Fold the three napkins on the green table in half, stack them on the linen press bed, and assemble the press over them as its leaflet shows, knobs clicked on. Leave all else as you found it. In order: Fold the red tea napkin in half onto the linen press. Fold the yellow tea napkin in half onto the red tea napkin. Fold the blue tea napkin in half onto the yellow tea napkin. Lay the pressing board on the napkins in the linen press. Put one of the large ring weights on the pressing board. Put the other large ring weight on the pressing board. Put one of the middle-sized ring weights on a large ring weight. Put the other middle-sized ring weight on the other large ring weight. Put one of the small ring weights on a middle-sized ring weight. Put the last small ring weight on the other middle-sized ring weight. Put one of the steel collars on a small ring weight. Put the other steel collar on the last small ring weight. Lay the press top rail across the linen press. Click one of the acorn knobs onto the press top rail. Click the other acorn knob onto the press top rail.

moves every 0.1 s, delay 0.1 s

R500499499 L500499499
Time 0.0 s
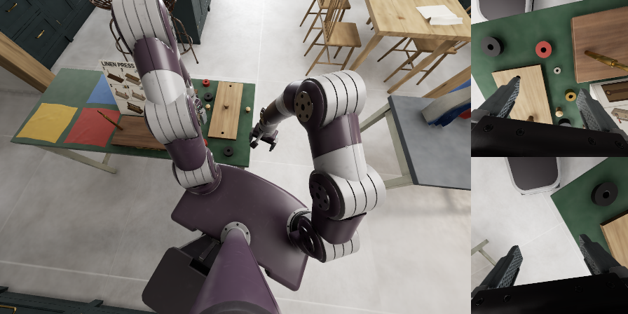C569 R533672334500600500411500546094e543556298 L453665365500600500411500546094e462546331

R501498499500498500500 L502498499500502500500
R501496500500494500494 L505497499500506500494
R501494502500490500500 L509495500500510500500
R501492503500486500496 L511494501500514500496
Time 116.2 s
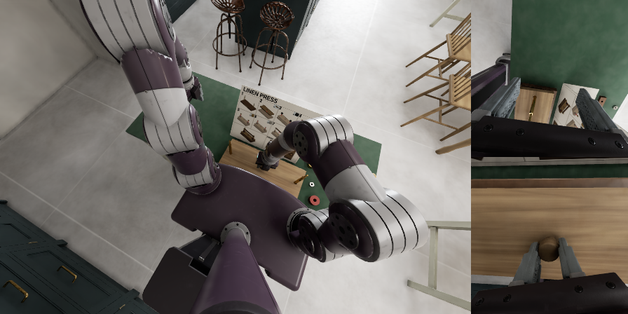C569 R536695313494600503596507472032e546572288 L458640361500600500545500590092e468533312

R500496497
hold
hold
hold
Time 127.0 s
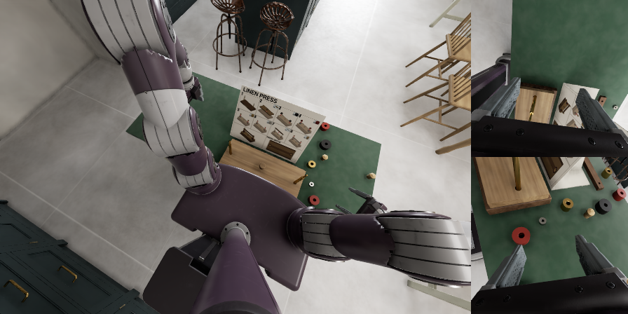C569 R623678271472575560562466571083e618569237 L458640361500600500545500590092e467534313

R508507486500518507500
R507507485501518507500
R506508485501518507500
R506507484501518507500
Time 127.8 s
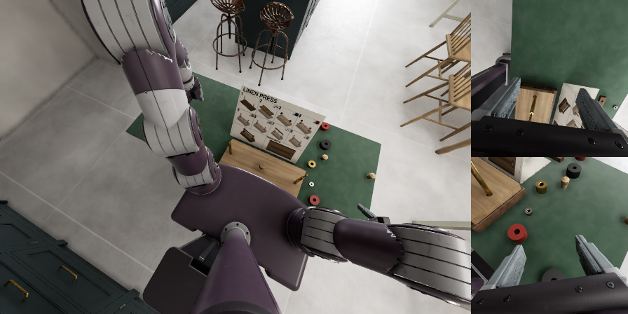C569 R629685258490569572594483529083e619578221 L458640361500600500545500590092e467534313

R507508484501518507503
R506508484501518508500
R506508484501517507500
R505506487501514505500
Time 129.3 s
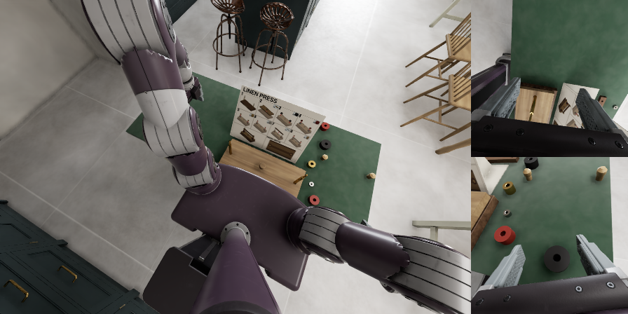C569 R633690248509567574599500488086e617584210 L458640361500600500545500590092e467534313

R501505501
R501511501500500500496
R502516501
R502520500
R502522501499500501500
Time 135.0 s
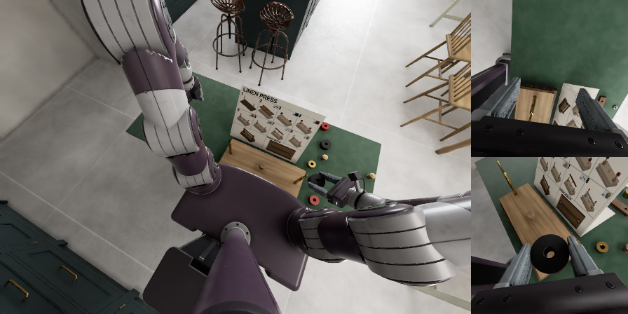C569 R581655288454567558578500562058e597549251 L458640361500600500545500590092e467534313

R489500517
R493503511
R497505504
R499503500
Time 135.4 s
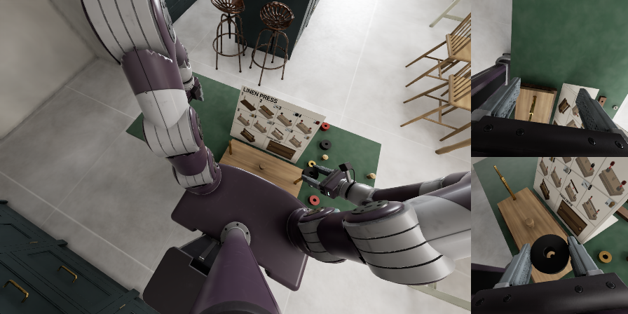C569 R577656295454567558578500562058e595549257 L458640361500600500545500590092e468533312

hold
hold
hold
hold
hold
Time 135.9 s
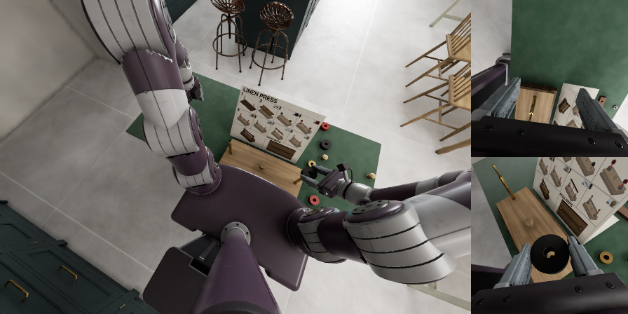C569 R577657295454567558578500562058e595551257 L458640361500600500545500590092e468534313

R500499498
hold
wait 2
R500500499
R500502499
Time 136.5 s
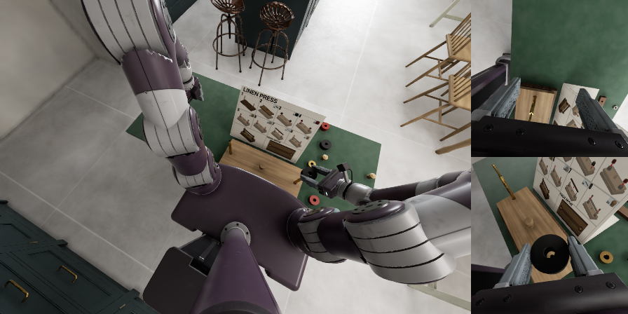C569 R577658295454567558578500562058e596551257 L458640361500600500545500590092e468534313

R500504499
R500504499
R500504499
R500504499
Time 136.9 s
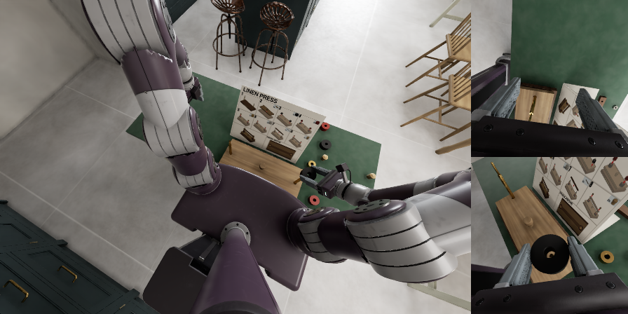C569 R577660295454567558578500562058e597553258 L458640361500600500545500590092e468534313

R500504499
R500504499
R500504499
R500505499
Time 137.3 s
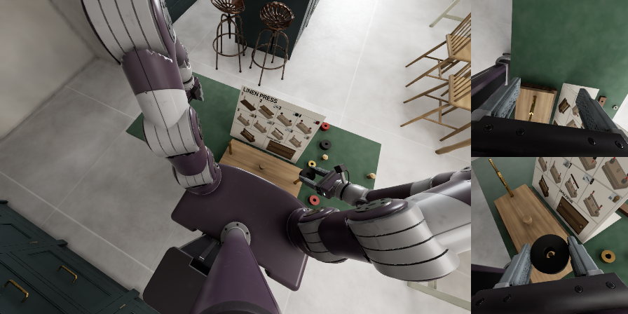C569 R577662295454567558578500562058e599555259 L458640361500600500545500590092e468534313

R500504499
R500504499
R499504499
R499504499
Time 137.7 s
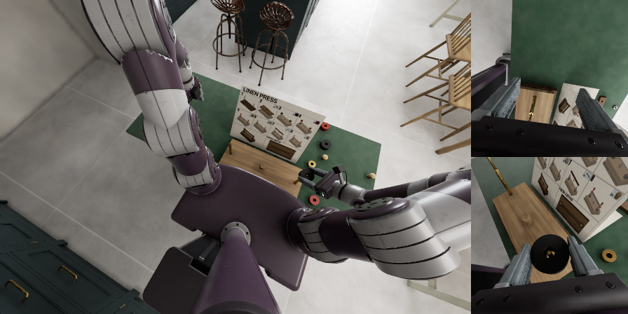C569 R577664295454567558578500562058e600557259 L458640361500600500545500590092e468534313

hold
hold
hold
R500500499
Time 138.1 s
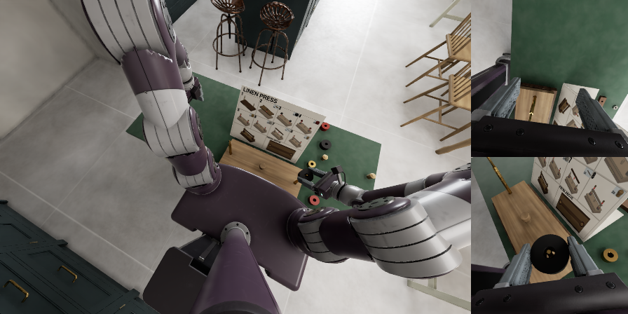C569 R577666295454567558578500562058e601559260 L458640361500600500545500590092e468534313

R500502499
R500504499
R499504499
R499504499
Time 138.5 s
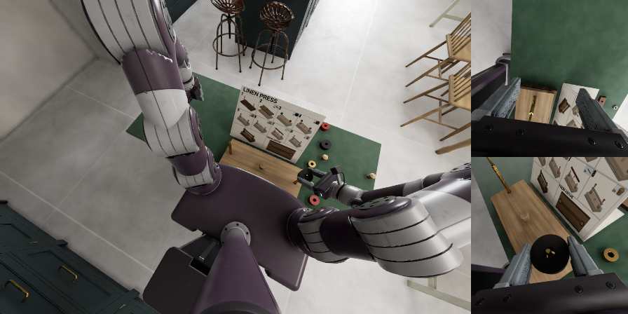C569 R577668295454567558578500562058e602560260 L458640361500600500545500590092e468534313

R500504499
R500505499
R500505499
R499504499500500501500
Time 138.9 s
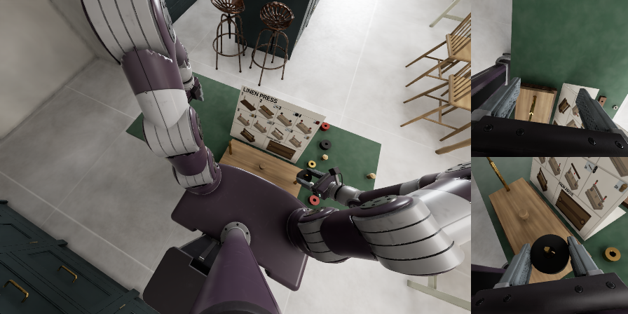C569 R577670295454567558578500562058e603562261 L458640361500600500545500590092e468534313

R500504499
R500504498
R499504498
R499504499
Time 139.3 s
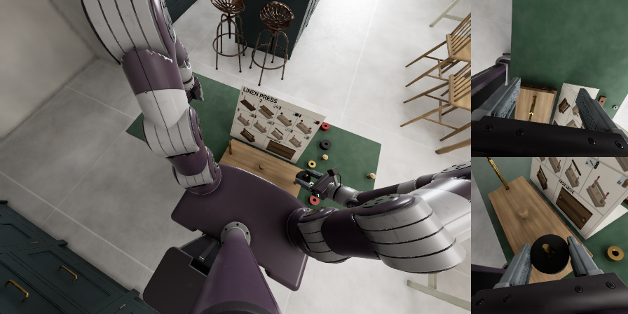C569 R577673295453567558578501562058e605565261 L458640361500600500545500590092e468534313

R500504499
R500504499
R500504499
R500504499
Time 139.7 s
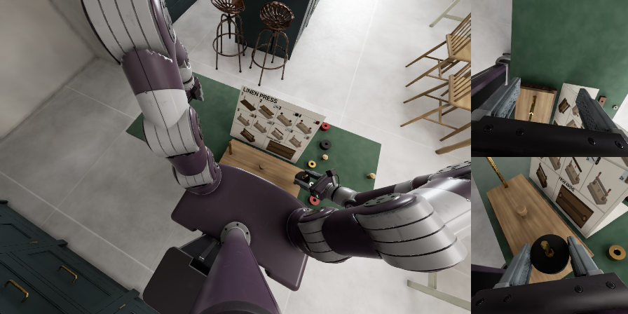C569 R577675295453567558578501562058e606568262 L458640361500600500545500590092e468534313

R500504499
R499504499
R499505499
R499505499
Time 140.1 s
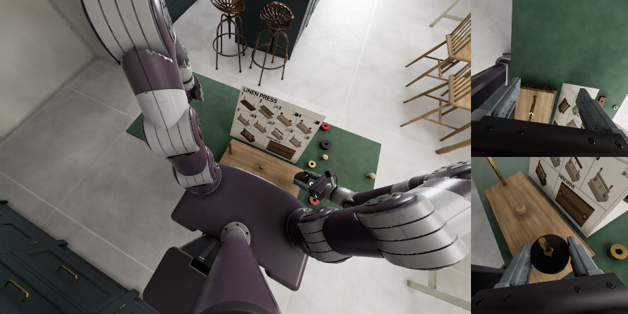C569 R577678295453567558578501562058e607570262 L458640361500600500545500590092e468534313

R500504499
R500504499
R500504499
R499504499
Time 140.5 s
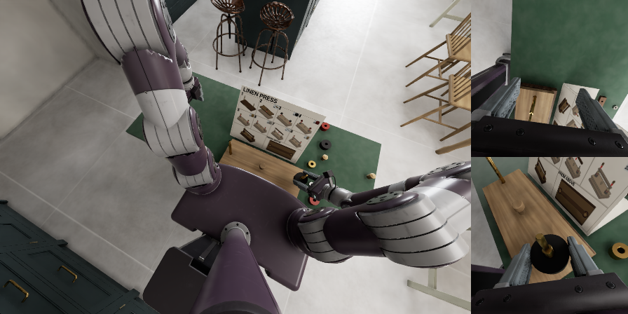C569 R577680295454567558578501562058e608573262 L458640361500600500545500590092e468534313

R499504499
R500504499
R500504499
R499504499
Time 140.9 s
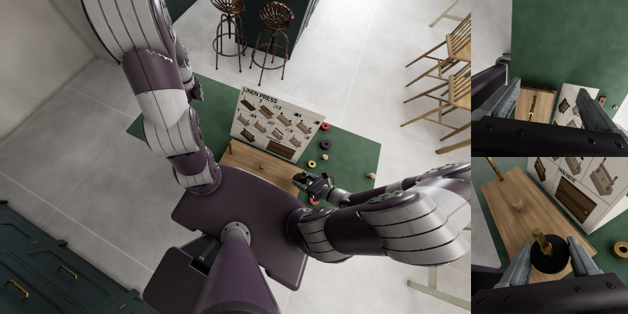C569 R577683295453567558578500562058e609575263 L458640361500600500545500590092e468534313

R500504499
R500504499
R499505499
R499504499
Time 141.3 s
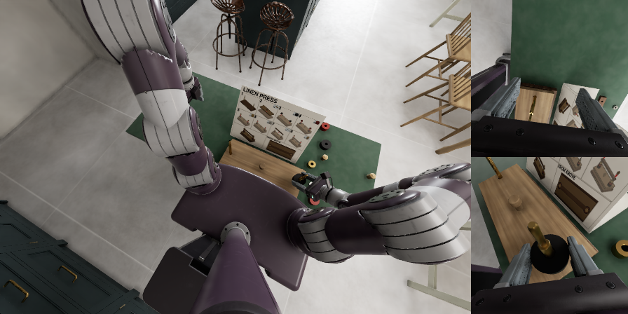C569 R577685295453567558578501562058e609578263 L458640361500600500545500590092e468534313

R499504499
R500504499501500500500
R499504498
R499504499
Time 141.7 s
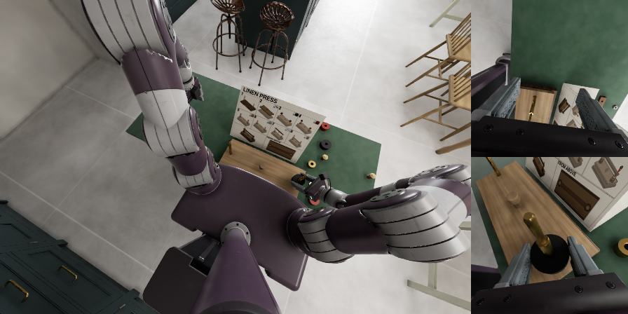C569 R577688295454566559578500562058e610580263 L458640361500600500545500590092e467534313

R499504499
R500504499
R499505499
R499505499
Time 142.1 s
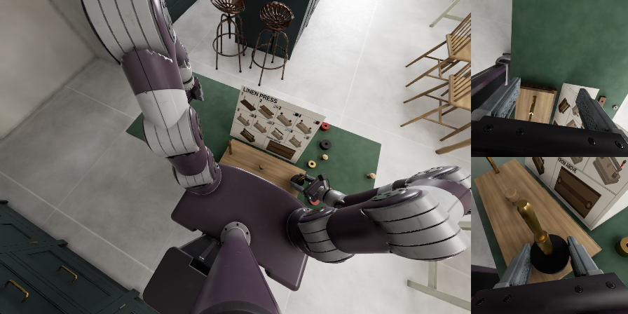C569 R577690295454566559578500562058e611583263 L458640361500600500545500590092e467534313

R499504499e505506503 Le500501500
R499504499
R499504499
R499504499
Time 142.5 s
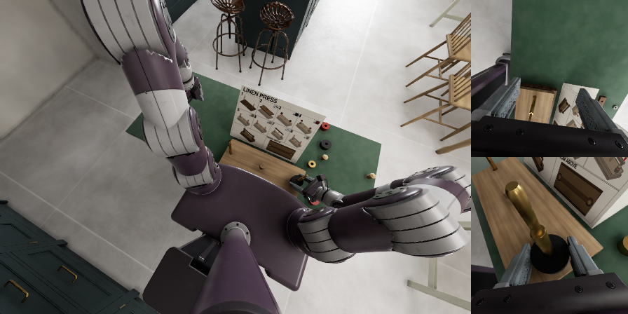C569 R577693295454567559578500562058e612586264 L458640361500600500545500590092e467534312

R499504499
R499504499
R499504499
R499504499
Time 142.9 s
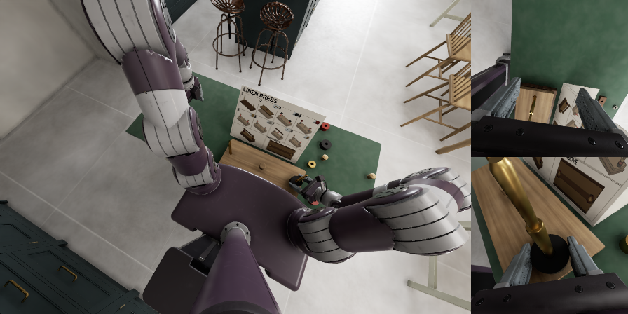C569 R577695295454567559578500562058e613588264 L458640361500600500545500590092e467534312

R499504499
R499502499
R500498499
R499498499
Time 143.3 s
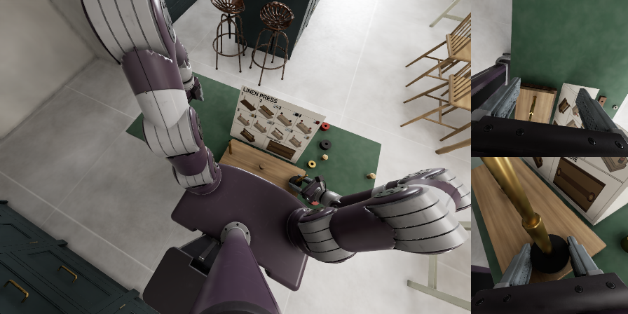C569 R577696295453566559579500562058e614590264 L458640361500600500545500590092e468534313

hold
hold
hold
hold
R499500500500500500522
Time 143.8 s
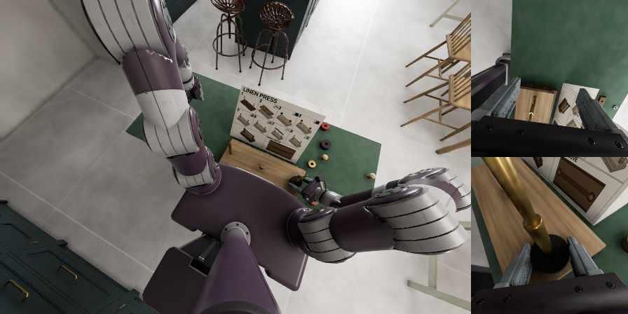C569 R577696295454567559578500562058e613590264 L458640361500600500545500590092e467534312

hold
hold
R500499499
hold
hold
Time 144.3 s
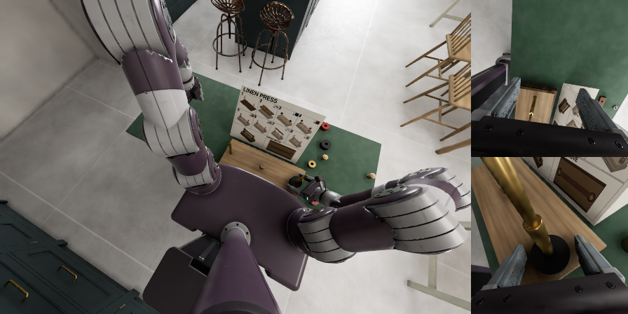C569 R577696295454567559578500562080e613590265 L458640361500600500545500590092e468534312

R505491493
R511483488
R522476488500501500500
R531474493500503500500
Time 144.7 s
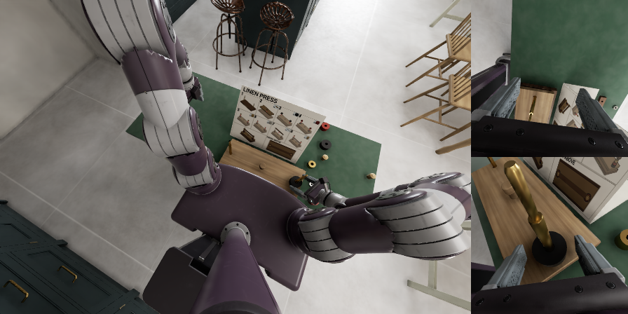C569 R580691292454567559579500562080e614586261 L458640361500600500545500590092e468534312

R538479507500506500500
R541487522500508500500
R542492530500509500500
R542494532500510500500
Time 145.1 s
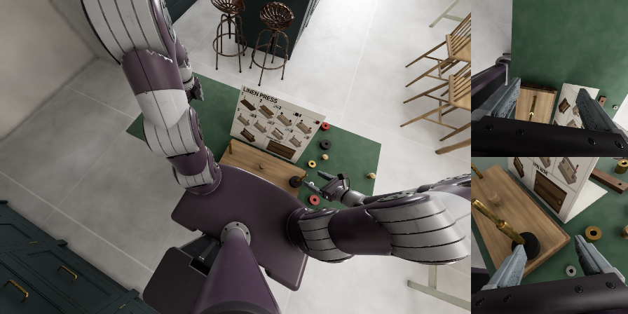C569 R596684297460567562584500554080e616577259 L458640361500600500545500590092e468534313

R542495532500510500500
R541496533500510500500
R537499536501510499500
R533503539501510499500
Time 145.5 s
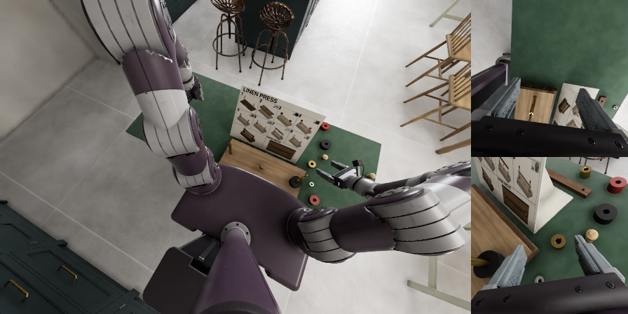C569 R613683311468567567591501542080e617577265 L458640361500600500545500590092e468533312

R528508542500510499500
R525511544500510499500
R522513544501510499500
R522513544501510499500
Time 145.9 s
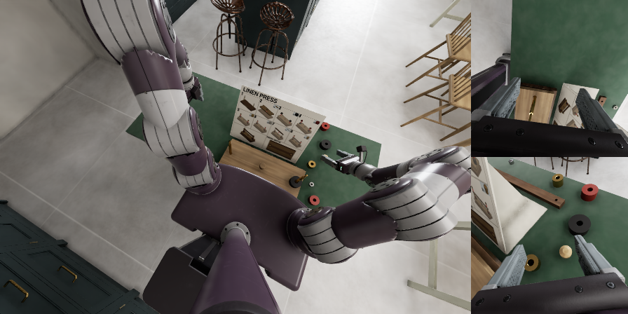C569 R625686328477567570595501530080e617582274 L458640361500600500545500590092e467533312

R522513544500510499500
R522512543500509499500
R517509535501507499500
R512506524501506499500
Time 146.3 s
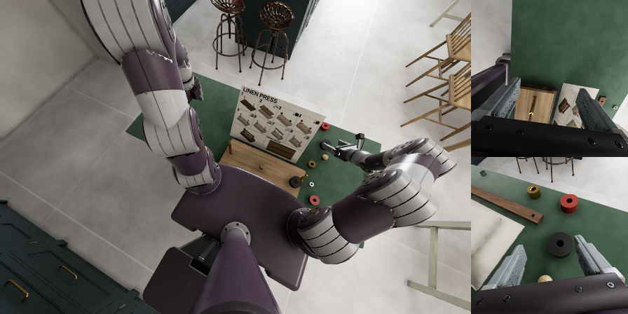C569 R634692347486567573598501519080e616591283 L458640361500600500545500590092e467533312

R507502512
hold
hold
hold
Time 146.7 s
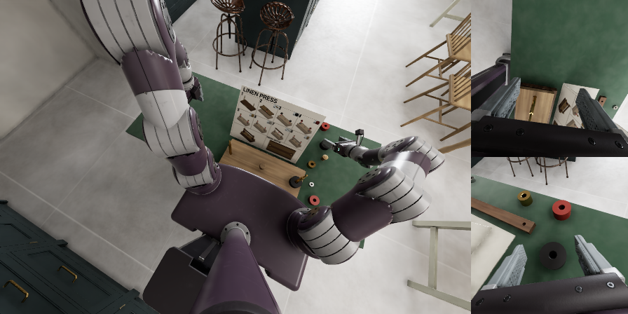C569 R636693351489567574599500515080e615595287 L458640361500600500545500590092e467533312

R499505500
R498512502500500500497
R498518503
R499522503500501500500
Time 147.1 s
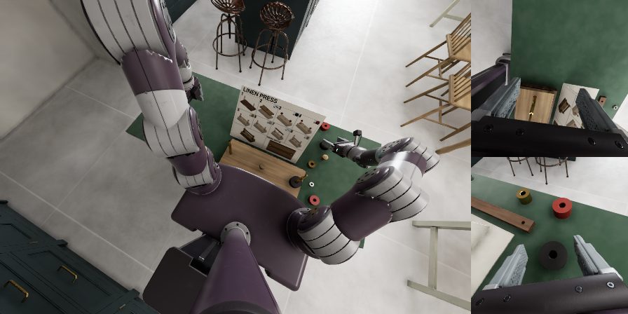C569 R636697352489567573599500515077e615598287 L458640361500600500545500590092e467533312

R499524503
R498523503
R498519501
R499513500
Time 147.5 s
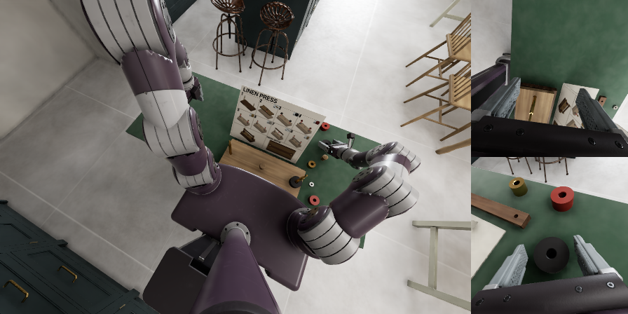C569 R635707354489567573599500514077e615607289 L458640361500600500545500590092e467533312

R500506500
hold
hold
hold
hold
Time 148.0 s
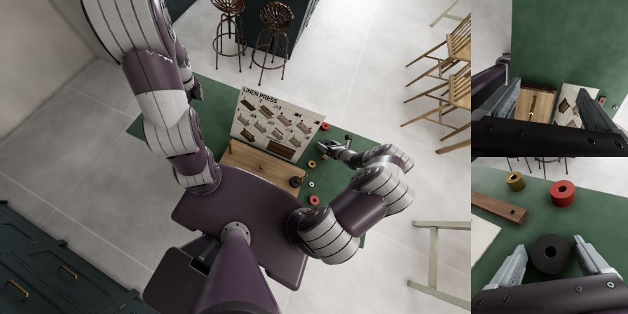C569 R635709354489567574599500514077e615611289 L458640361500600500545500590092e467533312

R499499499500500500460
R499499499500500500460
R499499499500500500460
R500499499500500500490
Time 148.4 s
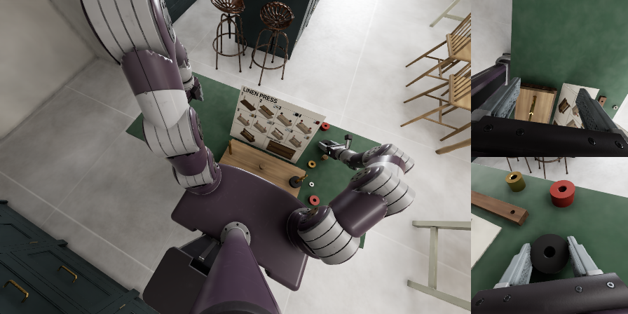C569 R635709354489567574599500514058e615611289 L458640361500600500545500590092e467533312

R500499499500500500490
R500499499500500500490
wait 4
R500489497
R500477494
R500463490
R498454486501499500500
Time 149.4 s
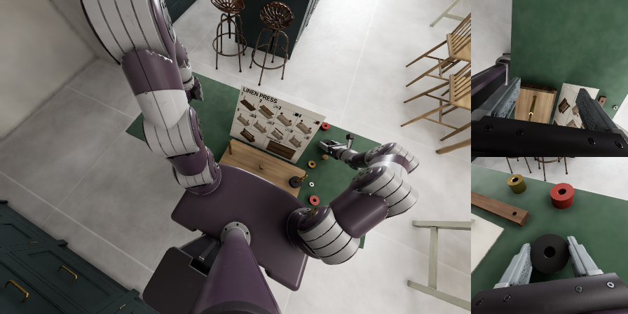C569 R635706352490567573599500514058e615606288 L458640361500600500545500590092e467533312

R494452482501496500500
R489455480500494501500
R484458477500492501500
R482459475501491500500
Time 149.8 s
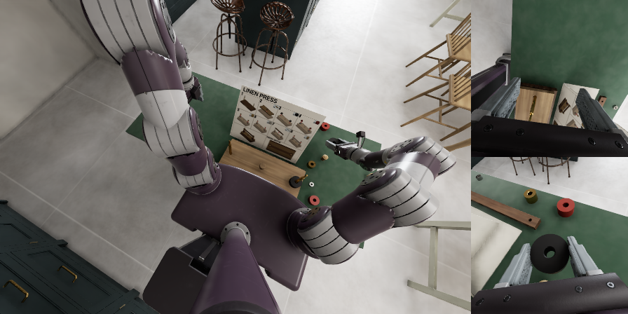C569 R633688346487567573598500518058e614588284 L458640361500600500545500590092e467533312

R480461473501490500500
R479461473501490501500
R478462473500491501500
R477463474500491501500
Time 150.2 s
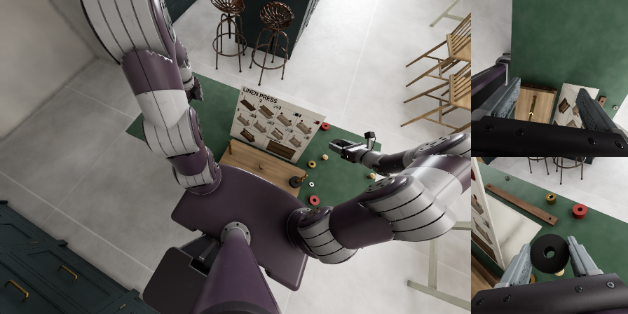C569 R625672335478567571595500530058e611572276 L458640361500600500545500590092e467533312

R471465477500489500500
R465469480501488500500
R457476486501486501500
R453482491500485501500
